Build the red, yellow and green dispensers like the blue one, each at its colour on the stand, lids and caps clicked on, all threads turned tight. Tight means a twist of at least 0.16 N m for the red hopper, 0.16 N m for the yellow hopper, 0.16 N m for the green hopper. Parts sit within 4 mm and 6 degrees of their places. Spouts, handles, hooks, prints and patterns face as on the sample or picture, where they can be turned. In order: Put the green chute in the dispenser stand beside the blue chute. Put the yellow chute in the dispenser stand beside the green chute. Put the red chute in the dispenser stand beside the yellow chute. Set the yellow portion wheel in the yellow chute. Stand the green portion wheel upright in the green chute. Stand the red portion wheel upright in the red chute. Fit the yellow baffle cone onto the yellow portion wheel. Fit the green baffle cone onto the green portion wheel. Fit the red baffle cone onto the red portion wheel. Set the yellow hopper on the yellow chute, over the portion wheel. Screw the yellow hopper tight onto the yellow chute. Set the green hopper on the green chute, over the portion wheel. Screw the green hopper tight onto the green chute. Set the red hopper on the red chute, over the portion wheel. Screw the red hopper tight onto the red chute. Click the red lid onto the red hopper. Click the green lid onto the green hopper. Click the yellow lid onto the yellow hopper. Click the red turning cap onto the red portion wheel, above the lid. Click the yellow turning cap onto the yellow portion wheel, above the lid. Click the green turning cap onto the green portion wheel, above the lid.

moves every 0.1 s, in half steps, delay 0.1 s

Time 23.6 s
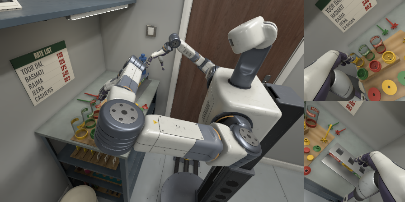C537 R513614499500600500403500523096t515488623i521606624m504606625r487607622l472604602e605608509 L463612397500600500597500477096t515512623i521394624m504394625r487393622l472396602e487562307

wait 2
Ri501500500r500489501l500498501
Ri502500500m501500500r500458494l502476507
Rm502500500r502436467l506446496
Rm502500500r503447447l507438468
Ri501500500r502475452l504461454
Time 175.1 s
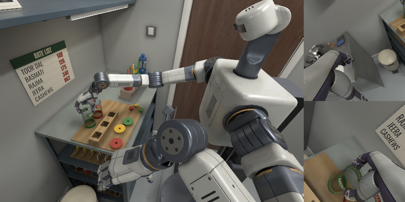C537 R414651415500600500401500488060t515510625i524585626m506585625r490540563l479540557e513613453 L493600298500600500600500493096t515512623i521394624m504394625r487393622l472396602e563573230

R500468500i499490499r500500497l500500498
R500470500r500500497l500500498
R500478500
R500488500i499492500r500501497l500501498
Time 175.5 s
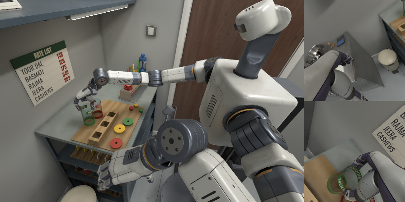C537 R414645415500600500401500488060t515509624i523584625m506585625r490540560l479540554e512611454 L493600298500600500600500493096t515512623i521394624m504394625r487393622l472396602e563573230

hold
hold
Rr500501498l500501498
hold
R510488500
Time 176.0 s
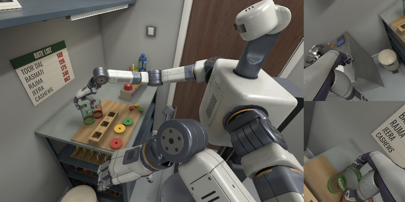C537 R414644416500600500401500488060t515510624i523584626m506585625r490541557l478541552e512611454 L493600298500600500600500493096t515512623i521394624m504394625r487393622l472396602e563573230

R522470500r499501499
R538446503
R554426504
R564412505499502498500e516482547
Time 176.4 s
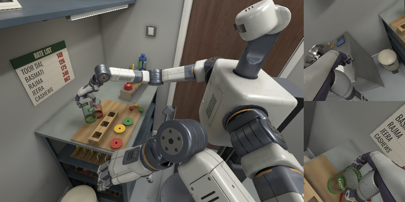C537 R420637416500600500401500488060t515510624i523584626m506585625r490542556l478542551e514611460 L493600298500600500600500493096t515512623i521394624m504394625r487393622l472396602e563573230

R568408504499502498500
R570408503
R569408501
R568406504500502500500
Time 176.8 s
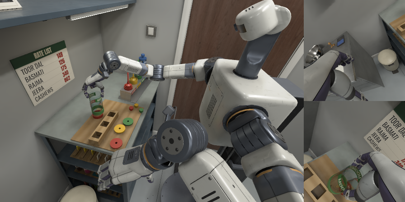C537 R434618417499600500401499489060t515510624i523584626m506585625r490542556l478542551e516606467 L493600298500600500600500493096t515512623i521394624m504394625r487393622l472396602e563573230

R568406504
R569404506501502497500
R569408508e498446526
R567414527e515432550
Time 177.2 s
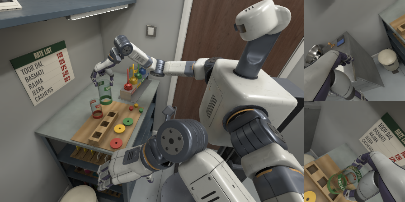C537 R448599417499600500400499491060t515510624i523584626m506585625r490542556l478542551e516598472 L493600298500600500600500493096t515512623i521394624m504394625r487393622l472396602e563573230

R564424551500502500500e537420574
R554444579e557432582
R541468598499502498500e567466576
R527484610e570488566
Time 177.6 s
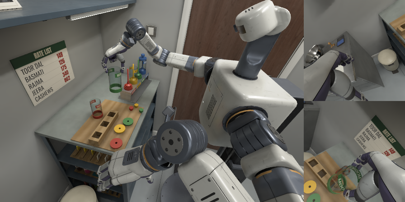C537 R460585429499600500400499492060t515510624i523584626m506585625r490542556l478542551e526585488 L493600298500600500600500493096t515512623i521394624m504394625r487393622l472396602e563573230

R519496613499502498500
R516500615
R517500612
R518500614502502499500
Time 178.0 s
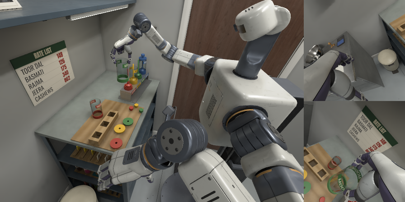C537 R464584453500600500400500493060t515510624i523584626m506585625r490542556l478542551e541586499 L493600298500600500600500493096t515512623i521394624m504394625r487393622l472396602e563573230

R519500616
R518500614500502500500
R517500612
R518500614500502500500
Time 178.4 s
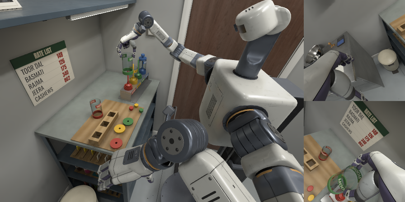C537 R468584477500600500400500494060t515510624i523584626m506585625r490542556l478542551e554585505 L493600298500600500600500493096t515512623i521394624m504394625r487393622l472396602e563573230

R518500614
R517500612
R517500612502502499500t500518498r500501500
R517500612
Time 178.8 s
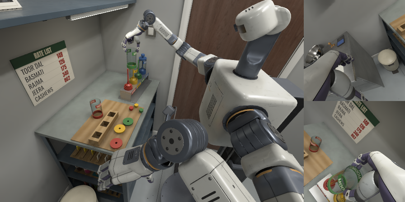C537 R472584501500600500400500495060t515510624i523584626m506585625r490542556l478542551e562583508 L493600298500600500600500493096t515512623i521394624m504394625r487393622l472396602e563573230

R517500612
R518500614501502502500
R518500611
R518500607
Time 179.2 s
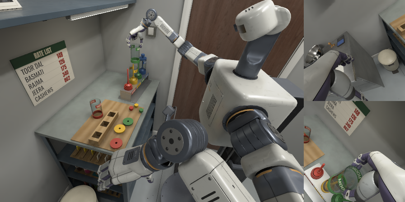C537 R475585525500600500400500496060t515510624i523584626m506585625r490543556l478542551e563582508 L493600298500600500600500493096t515512623i521394624m504394625r487393622l472396602e563573230

R516502601502502499500
R511512573
R503524537
R501520512
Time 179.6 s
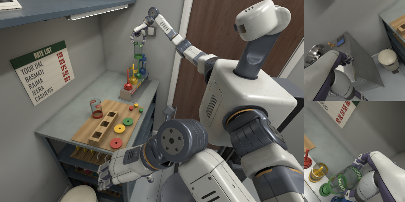C537 R478586543500600500400500497060t515510624i523584626m506585625r490543556l478542551e559580507 L493600298500600500600500493096t515512623i521394624m504394625r487393622l472396602e563573230

hold
R502500499
hold
hold
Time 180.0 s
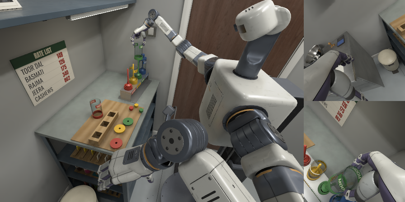C537 R479588544500600500400500497060t515510624i523584626m506585625r490543556l478542551e560580508 L493600298500600500600500493096t515512623i521394624m504394625r487393622l472396602e563573230

R499512498
R499528498498502501500
R501550497
R502568499
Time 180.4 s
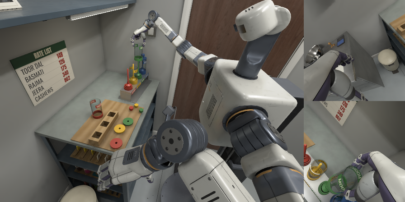C537 R478592543500600500400500498060t515510624i523584626m506585625r490543556l478542551e563583508 L493600298500600500600500493096t515512623i521394624m504394625r487393622l472396602e563573230

R500582500
R500584500e539510507
R500582500
R500576500
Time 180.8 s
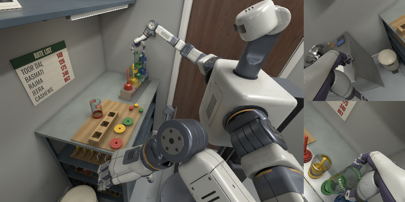C537 R478609543500600500400500498060t515510624i523584626m506585625r490543556l478542551e571585510 L493600298500600500600500493096t515512623i521394624m504394625r487393622l472396602e563573230

R500562500
R500544500
R500524500
hold
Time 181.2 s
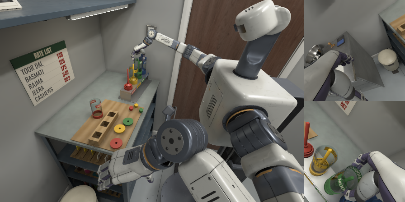C537 R478621543500600500400500498060t515510624i523584626m506585625r490543556l478542551e574587510 L493600298500600500600500493096t515512623i521394624m504394625r487393622l472396602e563573230

hold
hold
hold
R502506499
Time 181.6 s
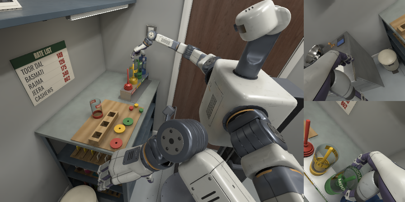C537 R478621543500600500400500498060t515510624i523584626m506585625r490543556l478542551e574587510 L493600298500600500600500493096t515512623i521394624m504394625r487393622l472396602e563573230

R502514499
hold
R500506500
R500506500
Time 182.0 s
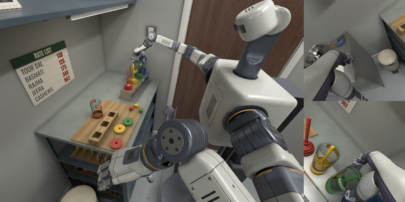C537 R479624543500600500400500498060t515510624i523584626m506585625r490543556l478542551e574587510 L493600298500600500600500493096t515512623i521394624m504394625r487393622l472396602e563573230

R500514500
R500518500
R500516500
R500510500
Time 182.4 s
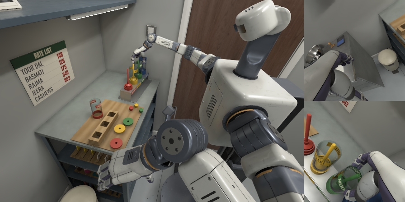C537 R479627543500600500400500498060t515510624i523584626m506585625r490543556l478542551e575588510 L493600298500600500600500493096t515512623i521394624m504394625r487393622l472396602e563573230

hold
hold
hold
R500502500502534499500
R500502500502568499500t502515499i500493500m500492499
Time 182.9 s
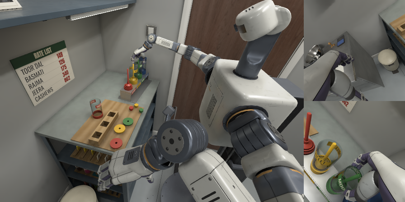C537 R478627543500600500400500500060t514510624i523584626m506585625r490543556l478542551e576586510 L493600298500600500600500493096t515512623i521394624m504394625r487393622l472396602e563573230

R502502499501558502500t501506500i500497500m500497500
Rt500499500i500501500m500501500
R499502503t500497500i499503500m500503500
R497500502499500498500t500495500i499505500m500504500
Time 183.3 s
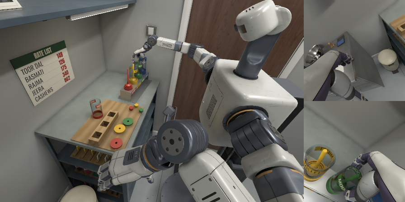C537 R479627543499600501405499531063t514508624i524586626m506586625r490543556l478542551e580583511 L493600298500600500600500493096t515512623i521394624m504394625r487393622l472396602e563573230

R498500501499482498500t500493500i500507500m500506500r500500503l501498502
R500498500500456500500i500504500m500504500r500499504l501498503
R501498502500432500500t501497500m500502500r500497505l501498506
R499500503500418500500t501500500r500498505l500500504
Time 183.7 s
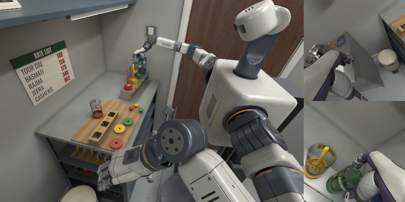C537 R479627543500600500401500512075t514502624i523592626m506592625r490542559l479540553e576587510 L493600298500600500600500493096t515512623i521394624m504394625r487393622l472396602e563573230

R498502501500414500500t501505500i500497500m500495500r500499506l500499505
R497502499500424500500t500505500
R498498497500444500500t500505500i501497500m500495500
R501498497502472499500t500505500i501496500m500495500
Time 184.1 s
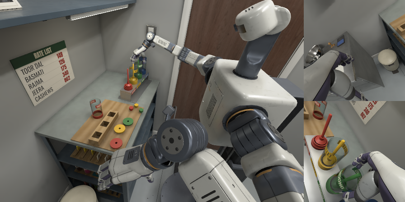C537 R478627544500600499410499457068t515506624i523589626m506588625r490540565l478539559e558591506 L493600299500600500600500493096t515512623i521394624m504394625r487393622l472396602e563573230

Rt500499500m500495500
Rt500499500i500496500m500495500
R501500502500512500500i500496500m500501500
R499502503500534500500i500496500m500501500
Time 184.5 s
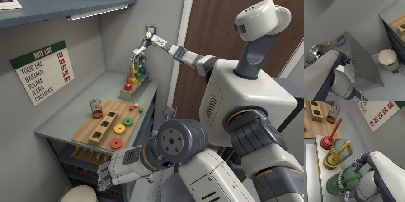C537 R478627543500600500413500451064t515505624i524585626m506584626r490540566l478539559e558591506 L493600298500600500600500493096t515512623i521394624m504394625r487393622l472396602e563573230

R502502503500558500500i500496500e579496523
R503498501500578500500t500503500i499500500m500498500
R502498499500590500500t500510500i499497500m500495499r500500499l501501499
R499500498501592502500t501517499i499494499m500491498r500500497l501500497
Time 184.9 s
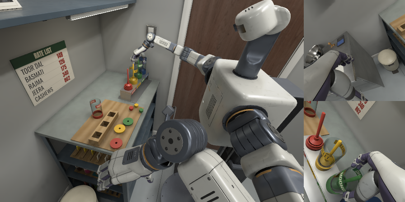C537 R479627544501600500400501493063t515506624i524583626m506585626r490540566l478539559e575588510 L493600298500600500600500493096t515512623i521394624m504394625r487393622l472396602e563573230

R497502499501590502500t501518499i499492499m500490498
R497502499498590501500t501518499i499491499m500489498r500500497l501500497
R499500498498594501500i499491499m500488498r500500497l501501497
R500500500499596503500
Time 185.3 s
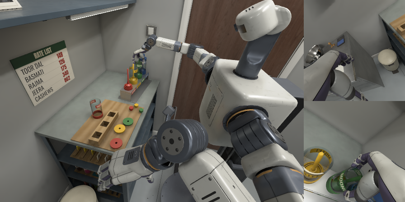C537 R478627543501600500417501555060t515508624i524581625m506584625r490540562l479539556e578585511 L493600298500600500600500493096t515512623i521394624m504394625r487393622l472396602e563573230

R498502501501602502500t502518498r500500497l500500498
R498500501500596500500m499489498r500501497l500500498e431542484
R497500499500580500500
R498500501502552499500
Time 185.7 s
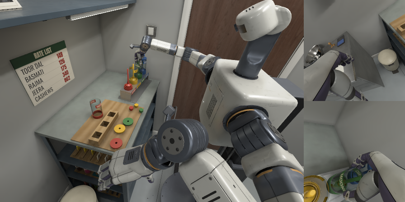C537 R478627543499600500470500595060t515508624i524581625m506583625r490541559l479540553e567592508 L493600298500600500600500493096t515512623i521394624m504394625r487393622l472396602e563573230

R500500500502526499500t501519499r500501498l500501499
R503498501
hold
hold
